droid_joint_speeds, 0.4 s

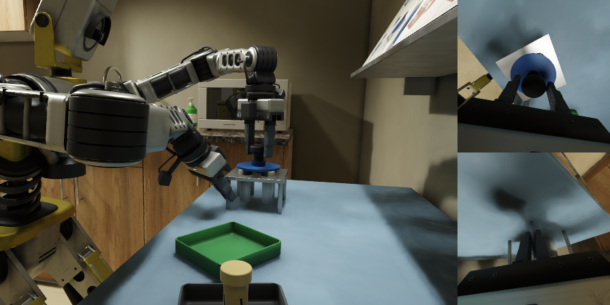R joints 87 27 -94 123 -130 66 -117, 412 38 855, 48 42 -77, -66 75 0, 10. L joints 118 23 -109 85 -64 85 102, 475 89 950, 1 0 -100, 71 -70 1, 54. Torso joints 292. Base. Camera 517 -711 1062, -14 98 -15, 99 14 2

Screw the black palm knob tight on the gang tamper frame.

[0.00, 0.00, 0.00, 0.00, 0.00, 0.00, 0.00, 1.00, 0.15, -0.04, -0.22, 0.02, 0.16, -0.15, 1.49, 0.51, 0.001, 0.000, 0.000, 0.000]
